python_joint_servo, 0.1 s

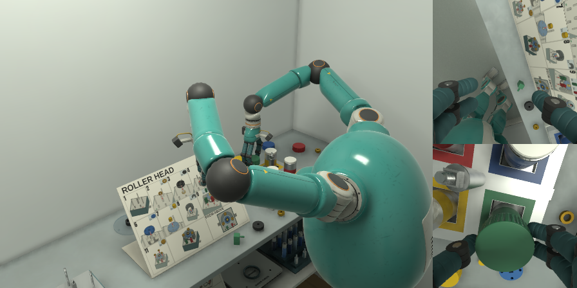R joints 111 69 -97 110 -75 74 154, 438 -203 133, 0 0 -100, 8 100 0, 49, tips 0 -35 145, 12 30 146, -12 33 146. L joints 127 85 -84 109 -58 103 10, 376 266 341, 0 1 -100, 72 -69 0, 56, tips 0 37 145, 12 -36 146, -12 -36 146. Torso joints 473. Base. Camera -179 1151 979, 44 -77 -46, -88 -48 -4
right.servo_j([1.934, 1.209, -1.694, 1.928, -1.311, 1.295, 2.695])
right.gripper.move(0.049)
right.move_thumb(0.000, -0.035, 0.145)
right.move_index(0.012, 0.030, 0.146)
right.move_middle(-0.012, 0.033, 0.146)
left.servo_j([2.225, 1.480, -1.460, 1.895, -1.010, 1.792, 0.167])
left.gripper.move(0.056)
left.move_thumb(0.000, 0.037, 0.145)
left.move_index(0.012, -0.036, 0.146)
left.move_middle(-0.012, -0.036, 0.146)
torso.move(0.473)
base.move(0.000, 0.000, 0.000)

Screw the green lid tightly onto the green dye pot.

right.servo_j([1.936, 1.203, -1.698, 1.919, -1.313, 1.301, 2.710])
right.gripper.move(0.036)
right.move_thumb(0.000, -0.036, 0.145)
right.move_index(0.012, 0.031, 0.146)
right.move_middle(-0.012, 0.034, 0.146)
left.servo_j([2.224, 1.478, -1.461, 1.894, -1.011, 1.792, 0.167])
left.gripper.move(0.057)
left.move_thumb(0.000, 0.038, 0.145)
